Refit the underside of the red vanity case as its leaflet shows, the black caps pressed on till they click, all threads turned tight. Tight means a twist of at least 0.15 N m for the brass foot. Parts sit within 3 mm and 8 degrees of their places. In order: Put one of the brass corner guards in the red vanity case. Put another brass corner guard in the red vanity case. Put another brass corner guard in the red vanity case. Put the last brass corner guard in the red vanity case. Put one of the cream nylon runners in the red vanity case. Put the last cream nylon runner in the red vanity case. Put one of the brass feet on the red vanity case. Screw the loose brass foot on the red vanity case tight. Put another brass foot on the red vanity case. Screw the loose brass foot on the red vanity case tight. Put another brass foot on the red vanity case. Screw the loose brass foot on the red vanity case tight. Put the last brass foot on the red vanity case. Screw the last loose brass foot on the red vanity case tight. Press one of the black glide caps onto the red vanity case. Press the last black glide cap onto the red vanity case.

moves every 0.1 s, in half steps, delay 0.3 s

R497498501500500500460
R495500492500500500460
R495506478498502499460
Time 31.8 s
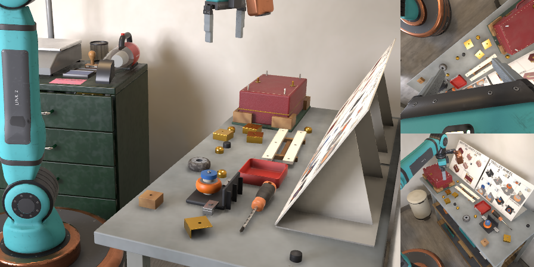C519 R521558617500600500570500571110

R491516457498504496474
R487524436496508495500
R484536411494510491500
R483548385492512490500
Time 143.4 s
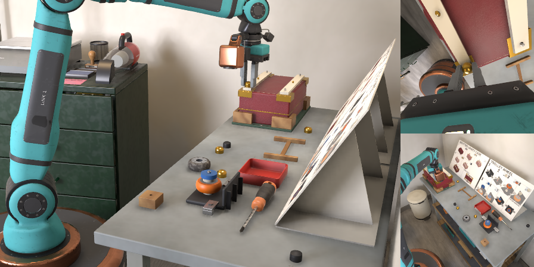C519 R542600656500600500584500446022

R497498501500514500500
R497498501500528500500
R498498499500542500500
R497498498500546500500
R497496498500536500500
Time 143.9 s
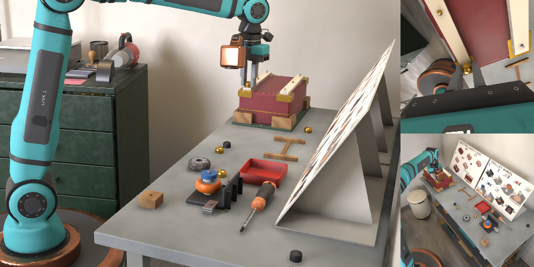C519 R542600656500600500583500445022

R497496501500522500500
R497496501
hold
hold
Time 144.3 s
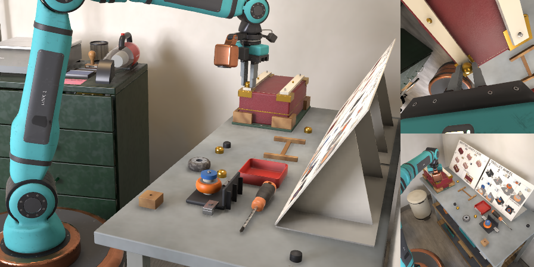C519 R542600656500600500570500429023

R497496501500502500515
hold
hold
hold
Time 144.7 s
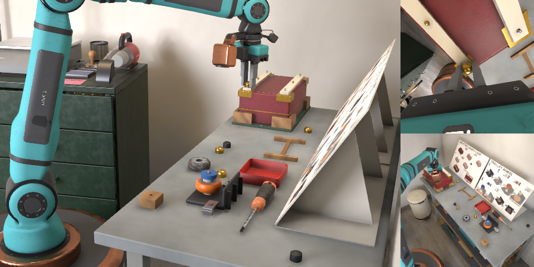C519 R542600656500600500568500427037

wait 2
R501472498501494498500
R506450494504484498500
R522442487508454495500
R537454478511424493500
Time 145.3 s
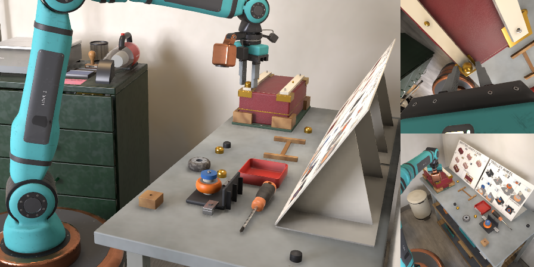C519 R542600656500600500568500427038

R550472472513398489500
R556484469515386486500
R558490465515382483500
R560492466515382479500
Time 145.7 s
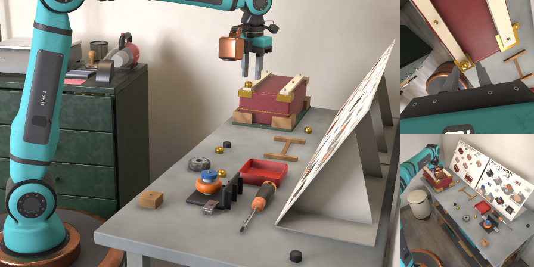C519 R546592654501600504585501447038

R558492465515382476500
R557492467514384473500
R557494467512384468500
R557494467512384465500
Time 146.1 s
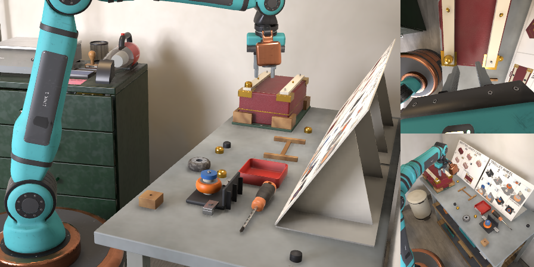C519 R556591649504599515599495510038

R557496467511386462500
R556500469510388460500
R554504469509392459500
R550508472508394456500
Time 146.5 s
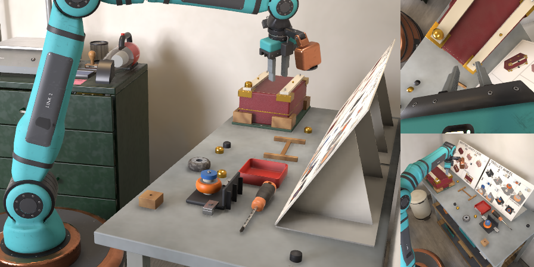C519 R566590644507596526571477567038

R547514472507396453500
R543520475507398450500
R540524477507400450500
R536532480506402448500
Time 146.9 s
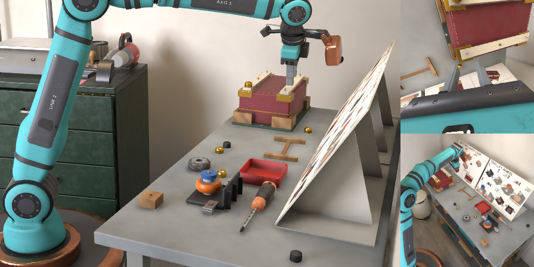C519 R576592638510593537506463593038

R534542483504404447500
R529550483504406444500
R524562487504410444500
R520572491504414444500
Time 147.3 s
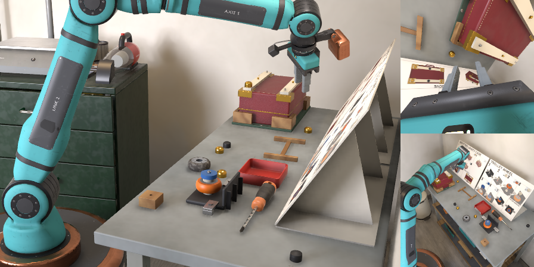C519 R582597635512588546447467578038

R511574493503426448500
R507566497501440456500
R501544498500462472500
hold
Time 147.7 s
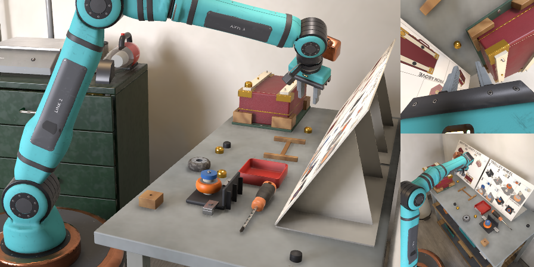C519 R586606633514584553412486546038

R497506501
hold
hold
hold
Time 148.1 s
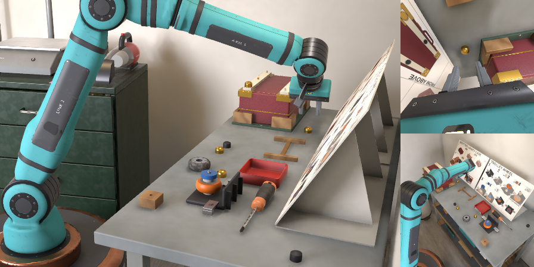C519 R587614633515581557403500526038

R501516510
R503536518
R504554524
R504558521
R502552515
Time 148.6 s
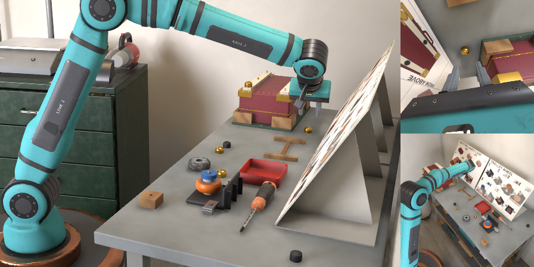C519 R587616634515581557403500526038

R499546509
R498530503
R497514501
hold
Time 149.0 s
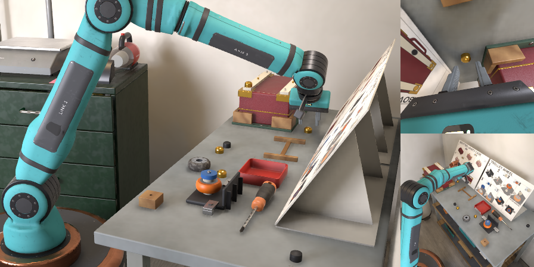C519 R588625637515581557403500526038

hold
hold
R498496499500500500462
hold
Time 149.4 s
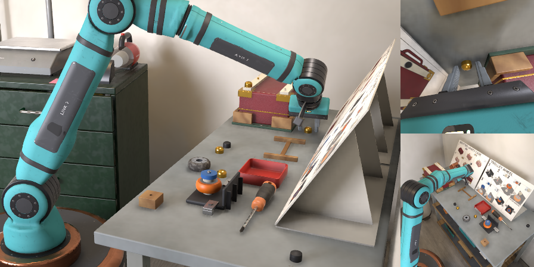C519 R588628637515581557403500526038

hold
hold
hold
hold
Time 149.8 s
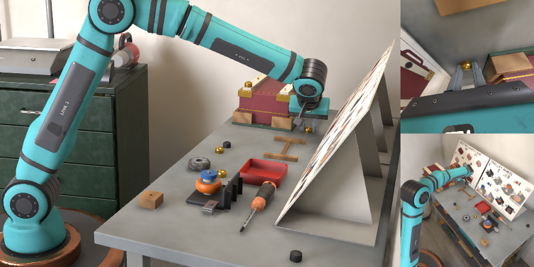C519 R588628637515581557403500526023

R497470501498506499500
R497440501498510499500
R497400501498518499500
R495372501497524501500
R491352504497532501500
R478346510497538501500
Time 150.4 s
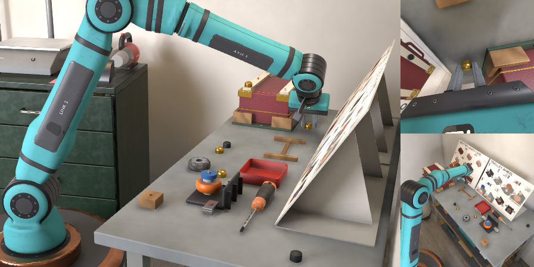C519 R588618637518581555405500532023

R456358522498550499500
R433384537499560497500
R414430549500566496500
R412476549503562495500
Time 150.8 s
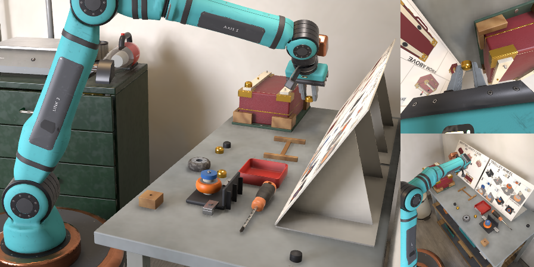C519 R584596639529582548415500552023

R431516537503546495500
R459534522
R480532509
hold
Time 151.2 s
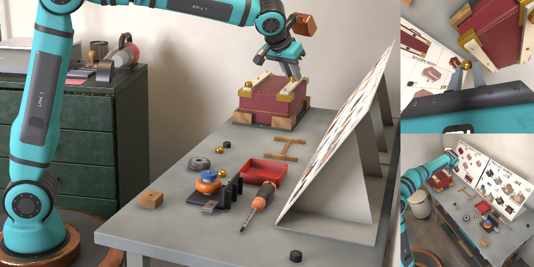C519 R572591646544581538434501575023

hold
R496498500500500500500
hold
hold
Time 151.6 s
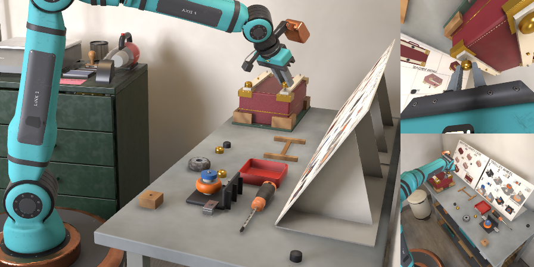C519 R570595647546581536437501578023

R498498499
R498500499502502501500
R498504499
R497506501
R497508501
R497506501
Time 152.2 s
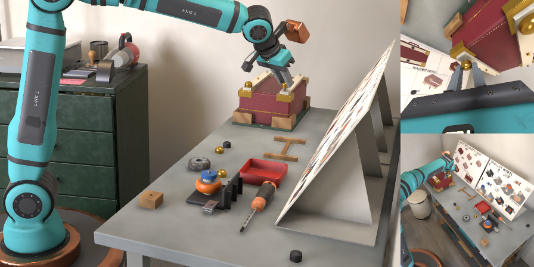C519 R570596647546581537438500578023

R497504501
hold
hold
R497498501500500500511
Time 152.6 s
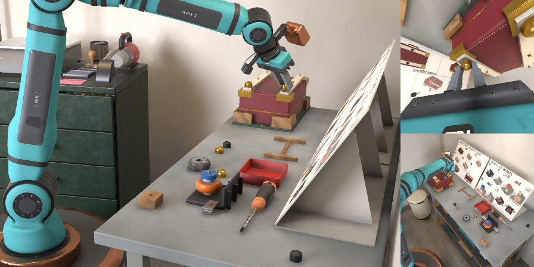C519 R570597647546581537438500579023

hold
hold
hold
R496498500492498509500
R496500500480498525500
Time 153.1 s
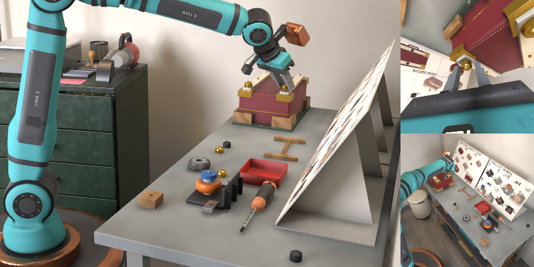C519 R570598647546581537438500579034

R495504497460494546500
R493506496442488565500
R491502492435466566500
R491498492441434551500
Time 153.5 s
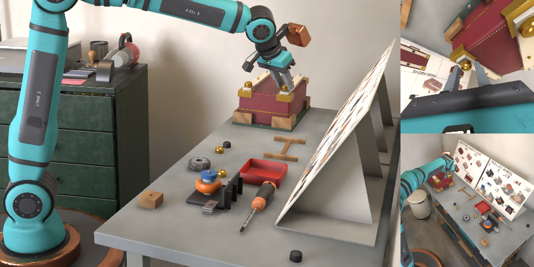C519 R570598647532591527436500577034

R492494493458404531500
R493494496477382514500
R496494500490374505500
R497496498496370502500
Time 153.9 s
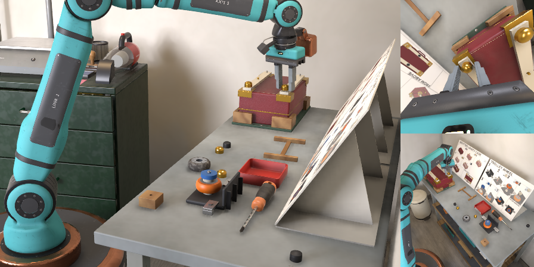C519 R569599646504600504417501556034

R498496499499370502500
R498498499499370502500
R497498501500372500500
R497498501500372500500
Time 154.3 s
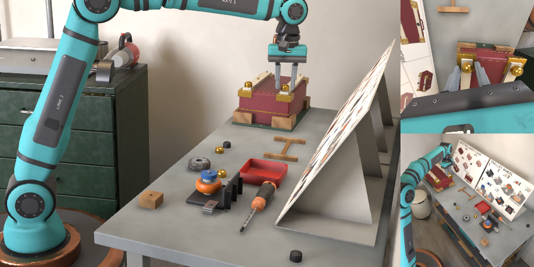C519 R569599646500600500401500488034

R497498501500378500500
R497498501500388500500
R497498501500410500500
R497496501500434500500
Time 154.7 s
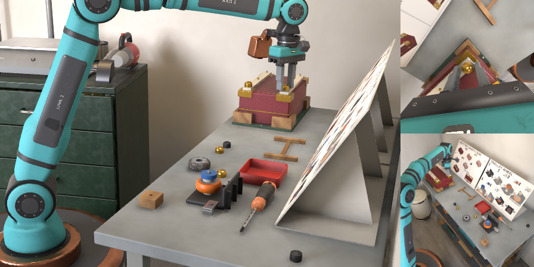C519 R569599646500600500439500421034

R498496499500460500500
R498496499500478500500
hold
hold
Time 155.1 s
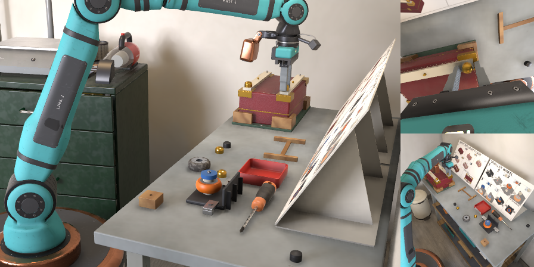C519 R569599646500600500472500404034

hold
hold
R497496501500502500466
hold
hold
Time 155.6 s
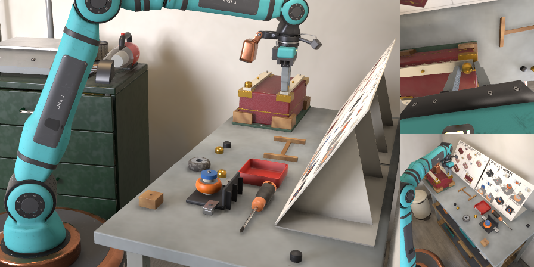C519 R569599646500600500474500403034

hold
R497498501500508500500
R497498501498522499500
R497500501498552499500
R497500501500588500500
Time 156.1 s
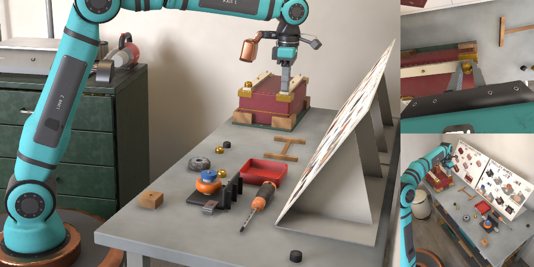C519 R569599646500600500473500404023

R497500501500618500500
R497500501500634500500
R497500501500640500500
R497500501500642500500
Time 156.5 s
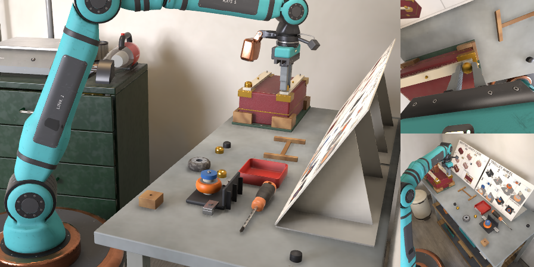C519 R569599646500600500445500417023

R497500501500642500500
R497500501500642500500
R497498501500642500500
R497498501500642500500
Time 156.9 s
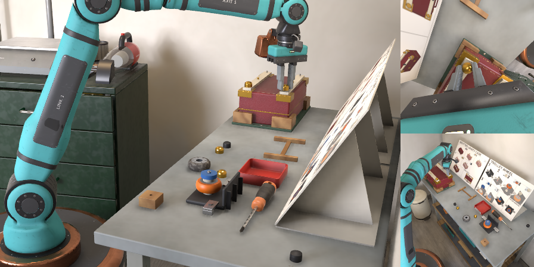C519 R569599646500600500401500489023

R497498501500642500500
R497498501500642500500
R497498501500642500500
R497498501500642500500
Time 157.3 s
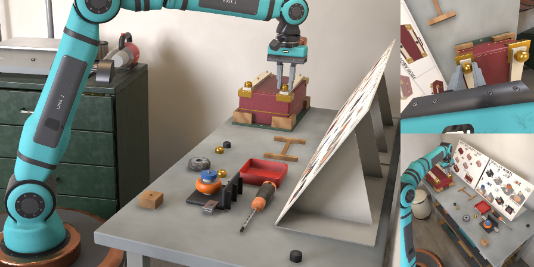C519 R569599646500600500422500563023

R497498501500642500500
R497498501498642499500
R497498501498642499500
R497498501498642499500
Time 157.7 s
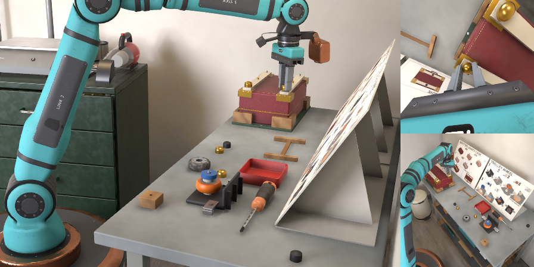C519 R569599646500600500480500598023

R497498501500642500500
R497498501500642500500
R498498499500640500500
R498498499500640500500
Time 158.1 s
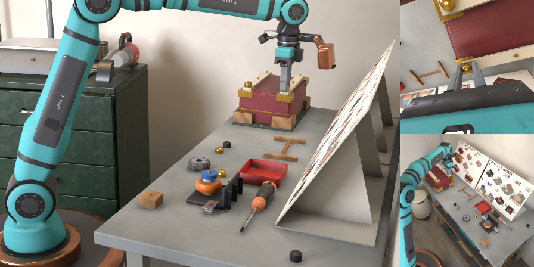C519 R569599646500600500564500577023

R498498499500642500500
R497498501500642500500
R497498501500642500500
R497498501500642500500
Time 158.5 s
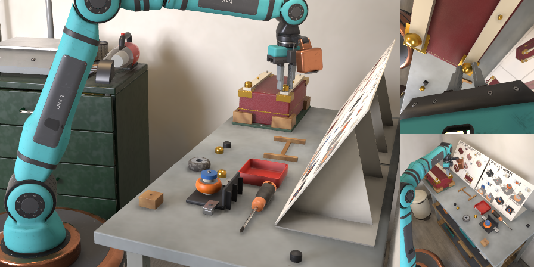C519 R569599646500600500600500509023

R497498501500618500500
R497498501500576500500
hold
hold
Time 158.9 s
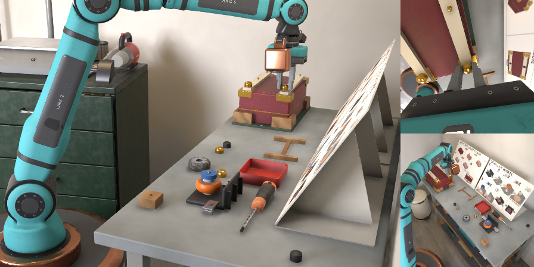C519 R569599646501600500577500437023

hold
hold
R497498501500500500510
R497498501500500500509
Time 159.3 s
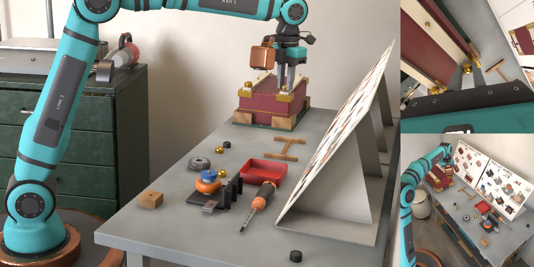C519 R569599646500600500567500426023

hold
hold
R497496498500498500500
R498496499500484500500
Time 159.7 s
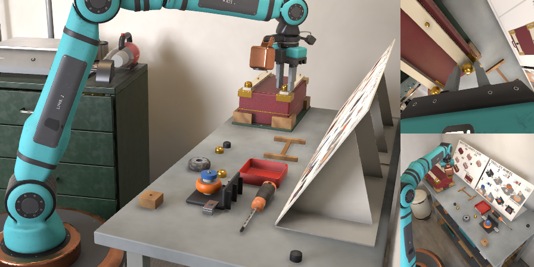C519 R569599646500600500567500426032

R498496499500466500500
R497496501500430500500
R497496501500396500500
R497496501500372500500
R497498501500362500500
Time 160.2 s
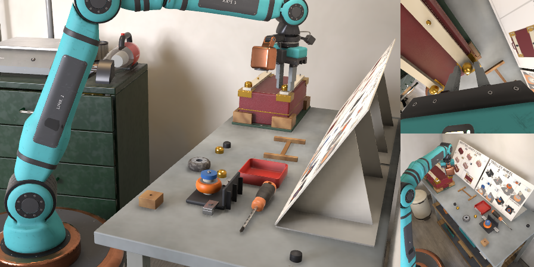C519 R569599646500600500574500433032

R497498501500360500500
R496498500501358498500
R498496499501358498500
R497496498501358498500
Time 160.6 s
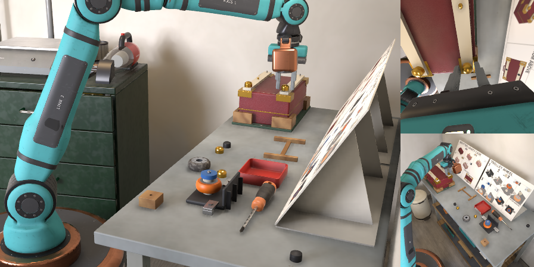C519 R569599646500600500600500495032

R498496499501358498500
R497498501500358500500
R497496501500360500500
R497496501501360498500
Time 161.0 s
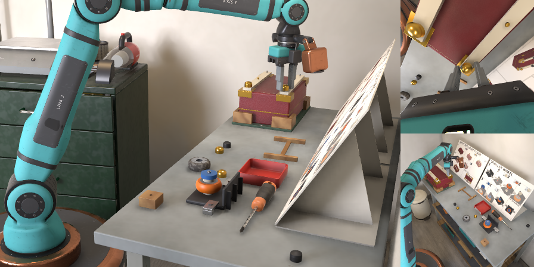C519 R569599646500600500573500568032

R497496501501360498500
R497496498501358498500
R498498499500358500500
R498498499500358500500
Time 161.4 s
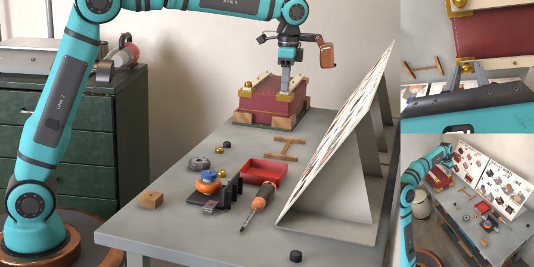C519 R569599646500600500504500600032

R497498501500358500500
R497496501500358500500
R496496500500358500500
R498496499500360500500
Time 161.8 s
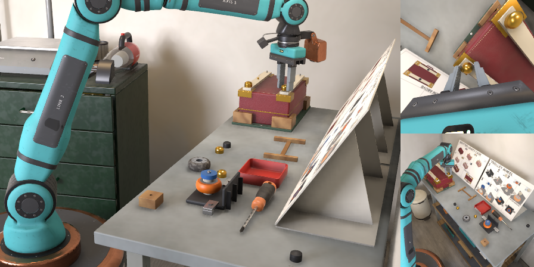C519 R569599646500600500431500573032

R498496499502360501500
R498496499502360501500
R497496501500358500500
R497498501500358500500
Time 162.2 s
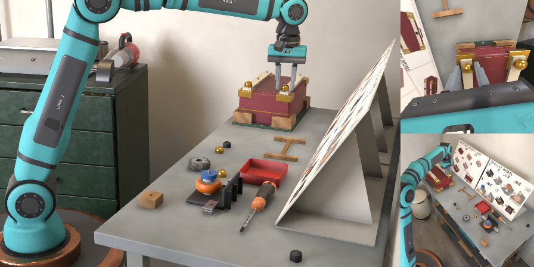C519 R569599646500600500400500502032

R497498501500358500500
R497498501500366500500
R497496501500402500500
hold
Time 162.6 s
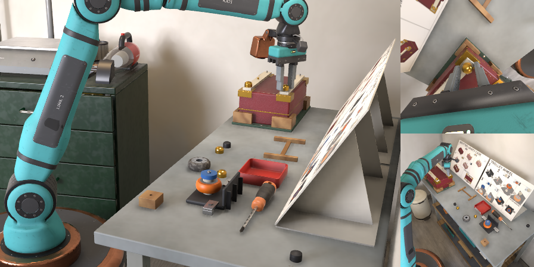C519 R569599646500600500435500424032

hold
hold
hold
hold
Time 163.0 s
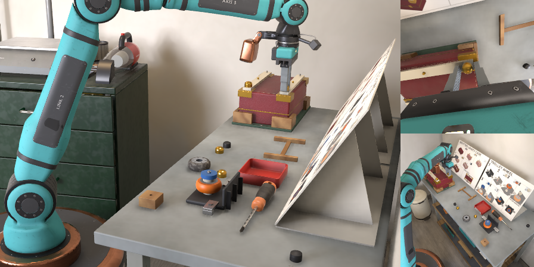C519 R569599646500600501473501404032

R498498499500500500468
hold
hold
hold
R497498501498508499500
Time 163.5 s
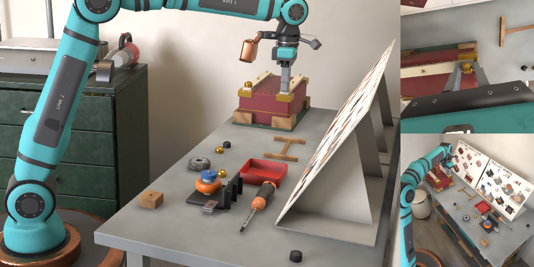C519 R569599646500600500473500404023

R497498501498522499500
R497498501500552500500
R497498501500588500500
R498498499500618500500
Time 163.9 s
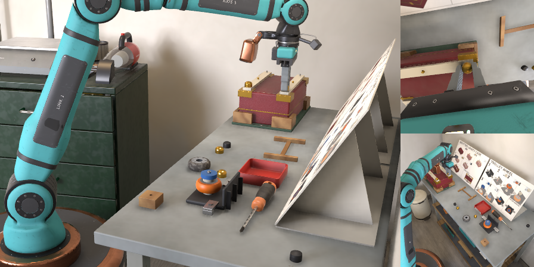C519 R569599646500600500470500405022

R498498499500634500500
R498498499500640500500
R497498501500640500500
R497496501500640500500
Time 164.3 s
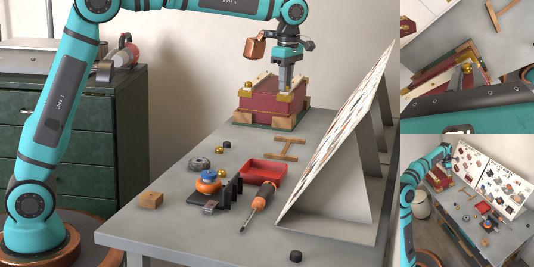C519 R569599646500600500424500436022

R497496501500642500500
R497496501500642500500
R497496501500642500500
R497496501500642500500
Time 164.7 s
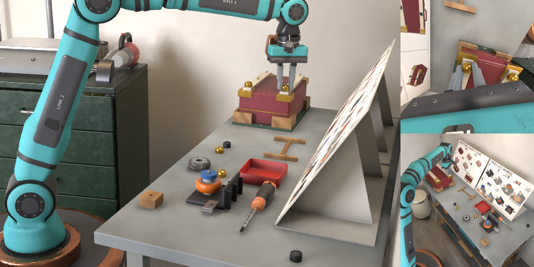C519 R569599646500600500400500509022

R498496499500642500500
R498496499500642500500
R498496499500640500500
R497496501500640500500
